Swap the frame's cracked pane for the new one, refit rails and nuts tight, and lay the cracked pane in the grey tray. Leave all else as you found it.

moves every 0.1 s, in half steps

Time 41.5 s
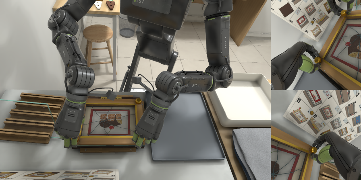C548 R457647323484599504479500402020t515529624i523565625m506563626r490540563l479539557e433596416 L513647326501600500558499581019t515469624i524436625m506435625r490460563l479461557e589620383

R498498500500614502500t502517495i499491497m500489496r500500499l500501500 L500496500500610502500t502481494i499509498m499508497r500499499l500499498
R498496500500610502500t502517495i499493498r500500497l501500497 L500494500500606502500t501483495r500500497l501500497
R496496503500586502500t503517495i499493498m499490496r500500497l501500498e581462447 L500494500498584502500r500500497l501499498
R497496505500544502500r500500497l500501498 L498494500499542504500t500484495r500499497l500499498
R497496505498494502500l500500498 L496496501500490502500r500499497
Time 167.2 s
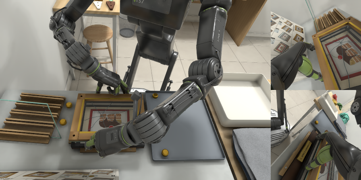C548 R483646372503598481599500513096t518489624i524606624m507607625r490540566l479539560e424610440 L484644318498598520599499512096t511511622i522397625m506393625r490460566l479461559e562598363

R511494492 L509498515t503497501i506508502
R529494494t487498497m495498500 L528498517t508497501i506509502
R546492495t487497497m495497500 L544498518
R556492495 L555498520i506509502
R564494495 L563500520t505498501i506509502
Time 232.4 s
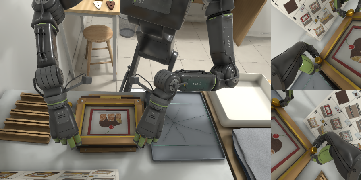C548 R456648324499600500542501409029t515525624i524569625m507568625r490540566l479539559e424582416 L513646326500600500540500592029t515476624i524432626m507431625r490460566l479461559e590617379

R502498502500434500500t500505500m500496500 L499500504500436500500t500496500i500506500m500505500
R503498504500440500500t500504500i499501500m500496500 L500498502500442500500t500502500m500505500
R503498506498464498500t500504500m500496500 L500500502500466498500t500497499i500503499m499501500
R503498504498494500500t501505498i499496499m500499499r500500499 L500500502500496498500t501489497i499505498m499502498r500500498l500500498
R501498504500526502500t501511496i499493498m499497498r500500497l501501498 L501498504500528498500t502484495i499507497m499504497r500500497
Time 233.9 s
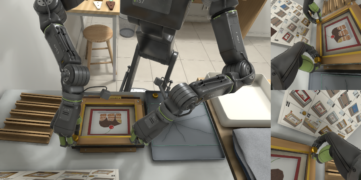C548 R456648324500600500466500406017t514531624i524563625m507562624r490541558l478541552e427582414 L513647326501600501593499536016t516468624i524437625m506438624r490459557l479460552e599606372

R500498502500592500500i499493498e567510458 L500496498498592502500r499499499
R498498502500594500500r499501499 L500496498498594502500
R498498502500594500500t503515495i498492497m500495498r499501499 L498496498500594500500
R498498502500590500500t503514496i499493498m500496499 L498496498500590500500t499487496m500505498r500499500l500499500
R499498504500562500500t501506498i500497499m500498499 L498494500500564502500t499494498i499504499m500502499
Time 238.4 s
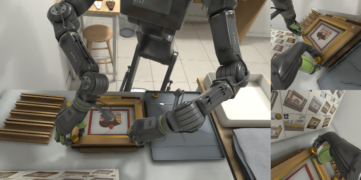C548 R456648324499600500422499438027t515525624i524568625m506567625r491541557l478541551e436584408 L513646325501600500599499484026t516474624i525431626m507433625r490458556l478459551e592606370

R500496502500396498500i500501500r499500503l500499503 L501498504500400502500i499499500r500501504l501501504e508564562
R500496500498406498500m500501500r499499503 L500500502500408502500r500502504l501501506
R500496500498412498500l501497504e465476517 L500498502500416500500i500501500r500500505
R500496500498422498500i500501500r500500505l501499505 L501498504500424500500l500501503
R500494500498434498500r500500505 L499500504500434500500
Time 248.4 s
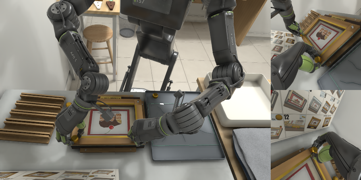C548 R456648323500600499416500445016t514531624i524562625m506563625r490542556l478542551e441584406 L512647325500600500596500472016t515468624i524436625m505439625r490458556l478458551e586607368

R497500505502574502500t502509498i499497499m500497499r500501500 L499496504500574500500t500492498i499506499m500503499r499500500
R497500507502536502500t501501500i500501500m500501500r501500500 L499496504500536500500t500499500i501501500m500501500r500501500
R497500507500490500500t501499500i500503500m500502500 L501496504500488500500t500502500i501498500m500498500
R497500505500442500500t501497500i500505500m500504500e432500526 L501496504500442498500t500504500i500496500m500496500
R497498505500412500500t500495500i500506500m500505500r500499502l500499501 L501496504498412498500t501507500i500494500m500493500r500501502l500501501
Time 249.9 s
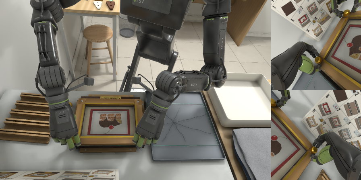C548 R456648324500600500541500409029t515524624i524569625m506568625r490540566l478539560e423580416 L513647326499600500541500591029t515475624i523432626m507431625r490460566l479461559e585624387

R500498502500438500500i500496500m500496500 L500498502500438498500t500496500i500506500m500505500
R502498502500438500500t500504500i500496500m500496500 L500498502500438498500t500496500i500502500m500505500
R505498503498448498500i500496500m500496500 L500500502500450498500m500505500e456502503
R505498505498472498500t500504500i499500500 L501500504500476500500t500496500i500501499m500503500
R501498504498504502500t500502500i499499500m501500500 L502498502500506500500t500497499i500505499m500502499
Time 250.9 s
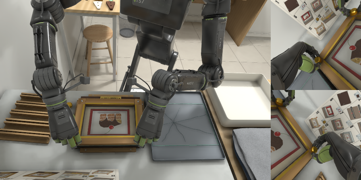C548 R456648324499600500542500409017t515531623i523564625m506562624r490540563l479539556e423579415 L513647326500600500541500591016t516469624i524436626m506439625r490460562l479461556e585624387

R501498504500560498500t502511497i499494499r500500497l500500498e495510507 L500498502500560500500t501486496i498511497r500500497l500500498
R501498504500560500500t503512497i499493499m499494498r500500497l500500498 L500498502500560500500r500500497l500500498
R500498502500566500500t503514496i499492498r500500497l500501498 L500498502500566500500l500500498
R500498502500578500500m500493497l500501498 L500498502502576500500r500499498l500499498
R500500502500586500500t503515496i499491498r500501498l500501498 L500498502502584500500
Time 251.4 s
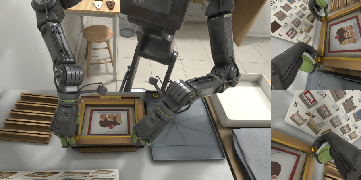C548 R456648324500600500481500402016t515532624i524564625m506562624r490540558l479540553e425581415 L513647325501600500587499550016t516469624i524436626m506439625r491460558l479461553e594616379

R500500502500594500500l500501498 L500498502500592500500
R500500502500602500500e577512454 L500498502500600500500r499499499l500499499
R498500502500602500500r499501499l500501499 L500498502502602500500
R498500502500598502500 L498498502502598500500
R499500504502588500500 L498498502500586500500t500486495r500499499l500499499
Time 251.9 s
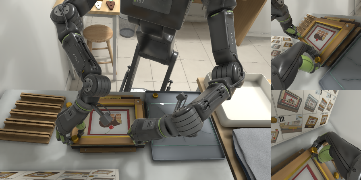C548 R456648323500600499411499454016t513531624i524562625m506561624r490542557l478542551e444585404 L512647325500600500593500462016t516469624i524436626m506439625r490459557l478459552e585605367

R499500504502554500500t506516495m499494498r500502499 L501496504500552500500
L501496504500520498500
Lm500505498r500498499
hold
R499500504t504512496i499495498m500496498 Lt501489497i499508497m500504498r500499500
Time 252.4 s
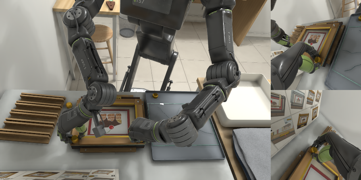C548 R456648323500600499403500477016t515531624i524562625m506561624r490543556l478542551e453584401 L512647325500600501581501441016t514469624i524437626m506439625r490457556l478458551e579602364

R499500504500498500500t501504499i500498499m500499499 L500496502498498500500t501496499i500503499m500501499r500501500
R498498502500490500500t499499500i500501500m500501500 L500498502498488500500t500501500i500499500m500499500
R498498500500456500500t499497500i500503500m500503500e450498516 L502496502500454498500t500503500i500497500m500497500r500501500
R498496500500420500500t499495500i500505500m500505500 L502496502500420498500t500505500i499495500m500495500
R499496504500402500500t500494500i500506500m500508500r500498504l500498504 L501496504498402500500t501506500i499493499m500493500r500502503l501502502e562544547
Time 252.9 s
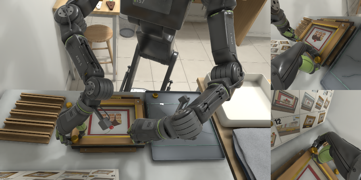C548 R456648323499600500415499448023t514527624i524566625m506564624r490543556l478542551e442584405 L513647325501600500596499470023t514472624i524433626m506435625r490458556l478458551e587606368

R499498504500392498500m500506501r500499503l500499503 L499496504498394500500t501504500i500495499m500494500r500502506l501502505e542554559
R498498502500394498500t501498500i499502500m501503501r500498506l501498505 L499498504500396502500i500499500m500497500l500501504e517554558
R498496500500404498500r500499504l501500503e445478531 L499498504500406502500l500501503
R500496500500412498500r500500504l500500503 L499498504500414500500m500501500r500500502l500500503
R500496500498422498500r500500502l500500502e476482513 L500498502500422500500t500500501r500500502
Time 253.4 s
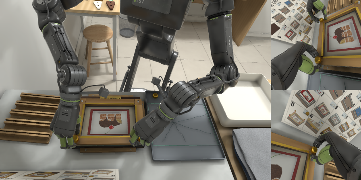C548 R456648324499600501483501401031t515523624i523570625m506570625r490541562l479540556e424580415 L513647326500600500586500551031t515476624i523430626m506429625r490460562l478461556e593618382

R498496500498434498500r500500502 L500498502500432500500r500500502l500500503
R500496500498440498500r500500502l500500501 L500498502500440500500r500500502
R500496500498442498500t500502500i500498500m500498500r500499502l501499502 L500500502500442498500t500497500i500503500m500502500r500500503
R500496502500440500500t500510500i500495500m500495500 L498500502500440498500t500494500i500506500m500504501r500500502
R500498502500436500500t500504500m500495500 L499500504500438500500m500504500
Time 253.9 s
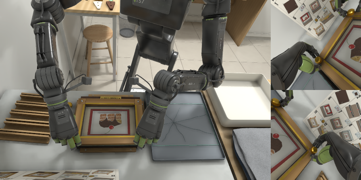C548 R456648323500600500547501412026t515526624i523568625m507567625r490540566l479539560e424581415 L513647326500600500534500594026t515473625i523433626m506432625r490460566l478461559e582625388

R502498502498434500500t500504500i500495500m500495500 L501500504500438500500t500495500i500506500m500505500
R503498504498440500500t500499500i500495500m500495500 L500500502500442498500t500499500i500501500m500501500e447504502
R503498504498464500500t500502499i500499499m500499499 L500498502500466498500t501494498i500504499m500503499r500500499
R503498504498494500500t500509498i500497499m500497498r500500498l500501498 L502500502500496500500t502487496i499507498m500505498r500500497l501500497
R501498504500526502500t501516495i499495498m499495497r500500497l501500497 L502500502500526500500t501489497i499506498m500504498
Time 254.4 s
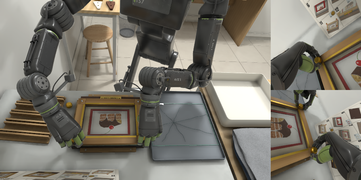C548 R456648323500600500577500436019t515529624i524564625m507563625r490540566l479539559e432584410 L513647326500600500498500600017t515469624i524436626m506437625r490460565l479461558e573627390

R500498502500550502500t501517495i499494498m499494497r500500497l501500497e460490524 L502498502500550498500t501492498i499505498m500502499r500500497
R500498502500560500500i499493498m499492497r500500497l501500497 L502498500500560500500t500491497i499506498m500502499r500500497l501499498
R500498502500562500500t502515496r500500497 L502498500500562500500t500489497i499508498m500503499r500500497l501499498
R500498502500562498500r500500497l500500498 L500498500500562500500t500487496m500504498r500500497l500500498
R500498502500560498500m500493498r500500497l500500498e493502507 L500498500500560500500t500486495i498509497m500505498r500500497l500500498
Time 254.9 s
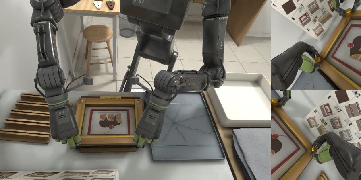C548 R456648324499600500535500406017t515531624i524563625m506563625r490540561l479539555e423579415 L513647326501600500548500588016t516468624i524436625m506438624r491460560l479460554e586623386

R500498502500560500500 L500498500500560502500l500500498
R500500502500564500500r500501497l500501498 L500498500500564502500t500485495i498510497m500506498r500499498l500499498
R500498502500574500500 L500498500500574500500
R500498502500584500500 L500496500500582500500
R500500500500592500500t503515495r499501499l500501499 L500498500500590500500m500505498r499499499l500499499
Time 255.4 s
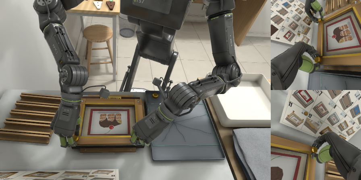C548 R456648324500600500471500404017t515531624i524563625m506563625r490541557l479540552e426582414 L513647325501600500591500540016t516468624i523436625m506438624r491459557l479459552e594615378

R500498502500600500500 L500498500500600500500
R498498502500602500500 L500498502500602500500
R498498502500598500500r500502499l500501499 L498498502500598500500t499485495r500498499
R498498502502594502500t502514496m500494498r500501499e611492452 L498496502500594500500t499486496i499509498r500499499
R499498504502564502500t501507498i499497499m500498499 L498496502500564500500t500494498i500504499m500502499
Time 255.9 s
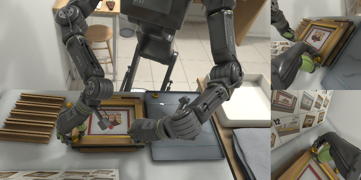C548 R456648323500600499410500457017t515531624i524563625m506562625r490542556l478542551e449585403 L512647325500600500592500460016t516468624i523436625m506438624r490458556l478458551e582604365

R499498504500524500500t501500500i500501500m500501500r500499501l500499501 Lt500501500i500499500m500499500r500501501
R499498504500474500500t501498500i500503500m500503500r500499501 L501496504500474498500t500503500i500497500m500497500
R497498505500430500500t501496500i500505500m500504500 L501496504500430498500t500504500i499496500m500496500
R497498505500406500500t500496500m500504500 L501496504500406498500t500504500i499496500m500496500
R498498502500394500500i500502500e405490547 L501496504500394500500l500500501e552548555
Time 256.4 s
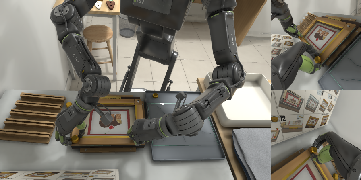C548 R456648323499600500417499445024t516527624i524567625m506566625r490541557l478541552e439585407 L513647325501600500597499474024t516472624i523432626m506434624r490459557l478458551e589607369

R500498502500392498500m500502500 L499498504498394502500t500503500i500499500m500498500r500501504l500501501e525558562
R500498502500402498500t499499500i500501500m500502500r500499502l501500502 L501498504498402502500m500498501l500502505
R500496500498410498500t499499500l501499504e458478523 L498498502500410500500t499502501l500501503
R500496500500418498500l501499502 L498498502500420500500r500499504
R498498500500428498500r500500502l500500502 L498500502500430500500l501502503
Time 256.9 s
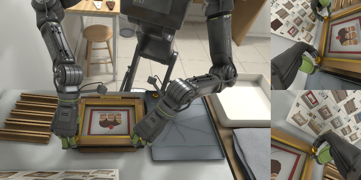C548 R456648324499600500493500400029t515525624i524569625m506569625r490540559l478540554e423580415 L513647325500600500579500561030t515476624i523430626m506431625r490460561l478460555e592619383

R500496500498436498500t500499500l500500502 L501500504500438500500r500499503l501502503
R498496500498440498500r500500502 L501498504500440500500r500500502l501501503
R498496500498440500500t500504500i500496500m500496500r500500506l501499504 L498498502500440500500t500493500i500506500m500505500r500501502l500499502
R500496502498438500500 L498500502500438498500
R503498504500434500500m500495500 L501500504502436498500t500494500i500506500m500506500
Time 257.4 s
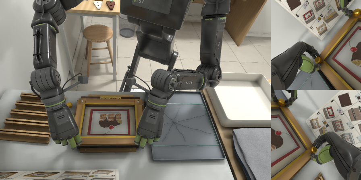C548 R456648323499600500555500417024t515527624i524566625m506566625r490540565l479539559e426582415 L513647326500600500525501597021t515471625i523435626m506434626r490460566l479461559e580626389

R502498502498436500500t500503500i500496500m500495500 L501500504502440500500t500498499i500502499m500501499
R505500503498458500500t500503500i500501500 L500500502500462500500t501492497i500504498m500503498r500500499l500500499e467500498
R503498504500488500500t500503500m500501500 L500500502500488498500t503486495i499507497m500505497r500500497l501500497
R501498504500520502500t500504499i500498500m500498499 L502498502500520498500t503483495i499508498m500507498
R499500504500546502500t501510497i499494499m500495498r500500497l500500498e458494527 L500498500500548500500r500500497l501499497
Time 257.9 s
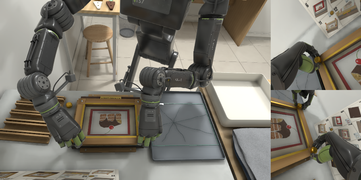C548 R456648323500600500576500435021t515529624i524566625m506564625r490540566l479539559e431584411 L513647326500600500498500600017t514469624i524436625m506437624r490460564l479461557e575627390

R501498504500560500500t501515495i499491498m500491497l501500497 L500498500498560500500t502485496i499509498r500500497
R500498502500562500500t502514496r500500497 L500498500498562500500t501491497i499507498m500502499r500500497l500500498
R502498502500562500500t503514496i499492498m500491497r500500497l501501497 L500498502500560500500r500500497l500500498
R502500502500560498500i499493498r500500497e490498510 L500498502500560500500r500500497l500500498
R501500504500560498500t503515496r500500497l500500498e502526508 L500498502500560502500l500499498
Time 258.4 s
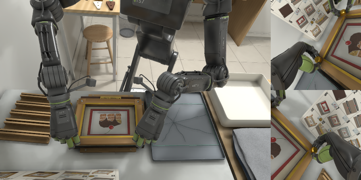C548 R456648323500600500526500404016t514531624i524562625m506561625r490540561l479540555e423580416 L513647326501600499556500583017t516469624i524436625m506438625r491460559l479460553e588622385

R501500504500564500500r500500497l500500498e511532504 L500498502502562502500
R501500504500576500500 L498498502502574500500r499499498l500499498
R500500502500588500500r500501498l500501498 L498498502500586500500
R500500502500596500500 L500498502500592500500t500489497m500503499r500499499l500499499
R500500502502604500500 L500498502500600500500r500498499
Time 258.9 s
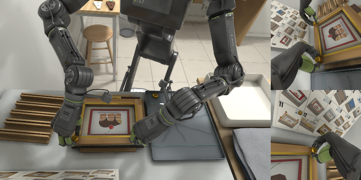C548 R456648324500600499463499407016t514531624i524562625m506561625r490541558l479540552e430587413 L513647325501600500595499532017t516469624i524436625m506438624r490459557l478459551e594612375

R500500502502604500500t504515495r499501498l500501499 L498498502500602500500t501487497i499509498m500504499
R500500502500598502500e598498450 L498498502500598500500t501486496i498510497m500505498
R501500504502594502500t505514495i498495498m500494497e608478448 L499498504500594500500t501488496i499509497
R501500504502566500500t502507499i499498500m500497499r500500501 L499498504500564500500t500495498i499504499m500502499
R501500504500524500500t500500501i500501500m500501500l500499501 Lt500501500i500499500m500499500
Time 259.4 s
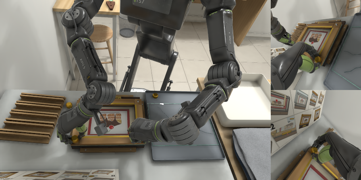C548 R456648323500600499404500473016t513530624i524562625m506562625r490542556l478541551e453585402 L512647325500600500583500444016t515468624i524436625m506438625r490457556l478458551e580602364

R499498506500474500500t501498500i501503500m500502500 L501496504500474500500t500502500i500497500m500497500
R499498506502430500500t501496500i501505500m500504500e420500528 L501496504500430498500t500504500i500495500m500495500
R497498505502406500500t501494500i500506500m500507500r500500502l501500502 L501496504500404498500e564542545
R497498505500396500500t501494500m500507500l500500502 L501496504498394500500t501503500i500497500e552550555
R499498504500394498500t501497500m500504500r500499506l501499505 L501498504498394502500t500503500i500499500m500498500r500502504l500502504e526556562
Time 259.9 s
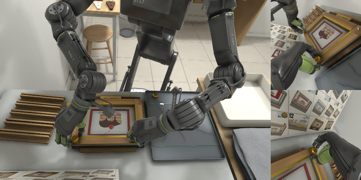C548 R456648323499600500430499429028t514525624i524568625m506568625r490541559l478541553e434585410 L513647325501600500600499493026t515472624i524430625m506433625r490457556l478458551e592611373

R498498502500402498500m500501500 L498498502500402502500l500501503
R498498502500410498500t500501500m500499500r500500504l500500503e458478523 L498498502500412502500t500502500r500503504l501503503
R498498502500418498500r500500502l500500502 L498498502500420500500r500501505l501501504
R496498501500430500500r500500502 L500498502500430500500
R498498500500438500500 L498498502500436500500t500501501m500499501r500499503l500500503
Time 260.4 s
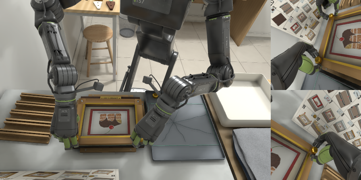C548 R457648324499600500514500401031t515524624i524570625m506570625r490541565l478540559e423580416 L513647326500600500566500575030t515475624i524430625m506431625r490460563l479461557e590621384

R498498500500440498500l501500501 L501500504500440498500r500500502
R500498500498440498500t500504500i500491500m500495500 L501500504500440498500t500496500i500509500m500504500r500500502l500500502
R500498502498438500500 L498498502500438500500t500495500m500505500
R500498502500436500500t500504500i500496500m500495500 L498498502500438500500t500495500i500505500m500505500
R500498502500436500500t500504500i499501500m500495500 L500500502502440498500t500496500i500499500m500505500e444506507
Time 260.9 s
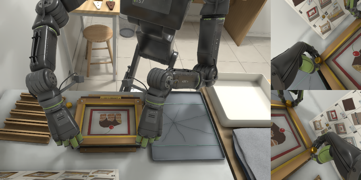C548 R456648323500600500565501424021t515528624i524564625m506565625r490541566l479539559e429584413 L513647326499600500514500599021t515472624i524436626m506435625r490460566l479461559e577627390

R503498506498458500500 L501500504500460498500t500499500
R503498506498488500500t499504500 L500500502500488498500t501495499i499505499m500502499
R501500504500520500500t500504499i500497499m500498499 L500500502500522500500t502489497i499508498m500503498r500500497l500500498e522494489
R500500502500546502500t501510497i500494498m500495497r500500498l500500498 L500500500500548500500t502484495i499510497m500505497l501500497
R500500502500560502500t502516495i499491498m500492496r500500497e456484525 L500500502500560500500r500500497
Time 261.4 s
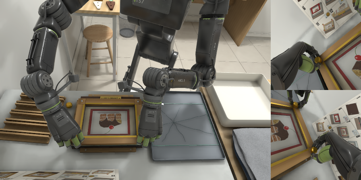C548 R456648323499600500566501425017t514530624i524564625m506562625r490541565l479540559e429584413 L513647326500600500513500599016t515469624i524436625m506439624r490460564l479461558e578626389

R500500502500562500500t503515495l501500497 L500500502500562500500t501484495i499511497m500505498r500500497l501499497
R501500504500562498500t504515495m500492497r500500497e478484512 L500500500500562500500r500500497
R501500504500562498500t504516495r500500497l501500498 L500498500500560500500r500500497l500500498
R500500502500560500500l500500498 L500498502500560502500r500500497l500500498
R500500502500562502500r500500497l500500498 L500498502500562502500
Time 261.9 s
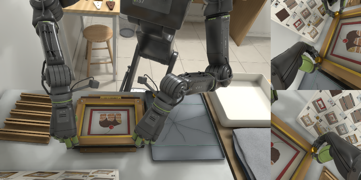C548 R456648324500600500515500401016t514531624i524563625m506561625r490540561l479540555e423579416 L513647325500600500566500575015t514469624i524437625m506440624r490460559l479460554e591620384

R501500504500574502500 L500498502500572500500m500504499r500499498l500499498
R501500504500584500500r500501497l500501498 L498498502500582500500
R500500502500592500500 L500500502500590500500
R500500502500600500500 L500500502502598498500r499499499l500499499e472464452
R500500502500604502500t504516495r500501498l500501498 L500498502502602498500
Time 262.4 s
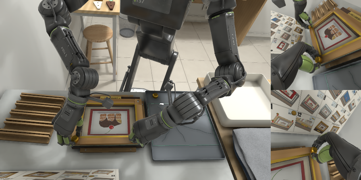C548 R456648324501600499440500420016t515531624i524563625m506561625r490541558l479541553e432583410 L513647325500600500600500507015t515468624i524437626m506439624r490459557l478459552e592610373

R500498502502600502500e600506450 L498500502500600500500
R498498502502594502500 L498500502500594500500r500499499
R499498506502570502500t508516495i497492497r499501499 L501498504500568498500
R498500509502534500500 L503498504500530498500
L503498504500508498500
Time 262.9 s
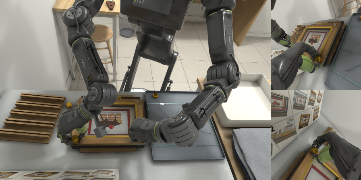C548 R457648323500600499403500476016t515531624i525561625m506563625r490542556l478542551e453583401 L512647325499600500582501442015t515468624i525436626m506439625r490458556l478458551e579602364

hold
Rt502515496i499495499 L501498504t502487496r500499500
R499500506500498500500t500507498i500497499m500497499 Lt501494498i499505498m500502499
R498504509500496500500t499500500i501500500m500501500 L501498504500496498500t500501500i500499500m500499500r500501500
R496504509500470500500t499498500i500502500m500503500 L501498504500470498500t500502500i500497500m500498500r500501500
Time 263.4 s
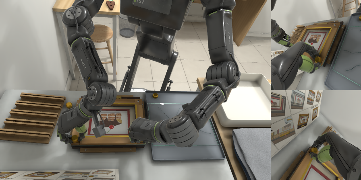C548 R456648323500600499403500476017t520530624i524562625m506562625r490543556l478542551e452584401 L512647325499600501582501443017t514469624i525436626m506438625r490458556l478458551e579602364

R497502507500430500500t498496500i500504500m500505500e418500530 L503498504500430498500t500504500i500496500m500496500
R497502507500402500500t496494500i499506500m500507500r500499502l500499502 L503498504500404498500t501507500i500494500m500493500r500501502l500501501
R497500507502390500500t494494500i500507500r500499504l500499503 L501498504500392498500t501505500i499494500m500493500r500501504l501503503e556548554
R499500504500390500500t494494500i500506500r500498507l501498506e419486544 L499498504498392500500i499497500l501502505e528558562
R498500502498400500500i500502500r500499506l500500504 L499498504498404500500m500499501r500500506l500501503
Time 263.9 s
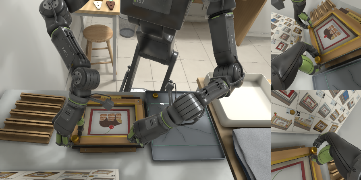C548 R456648324500600500453500412031t516524624i524570625m506570625r490541560l478540554e429582412 L513647326501600500597499523031t515475624i524429625m506429625r490460560l479461554e593614376

R500498502498412500500t496497501l500500502e458478525 L498498502500414500500r500500505l500500502
R500498502500420500500r500500502l500500502 L498498502500422500500i500501500m500501500r500500504l500500502
R498498502500430498500r500500502 L500498502500432500500
R498500502498436498500r500500502 L498498502500438500500i500501500r500500501l500500502
R498498500498440500500t498500500r500500502l501500501 L498498502500440500500r500500501
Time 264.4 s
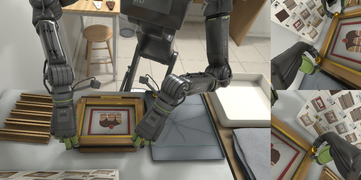C548 R456648324500600501522501402033t514522625i523570625m506570625r490540565l478540558e422578416 L513647326500600500558500581031t515476624i524430626m506430625r490460565l478461558e588622385

R498498500498438500500t500506500i500492501m500496501l501499502 L499500504500442500500t500492501i500505500m500505500l501500502
R500498502498438498500t501506500i500491501 L498500502500440498500
R502498502498438498500t501506500i500495500m500495500 L501498504500440498500t500496500i500506500m500505500
R505500503498436500500t501506500i500501499m500494500 L501500504500440498500t501500500i500506500m500505500
R503500504498452500500t501505500 L500500502500454500500t501495498i500502499m500501499e460502502
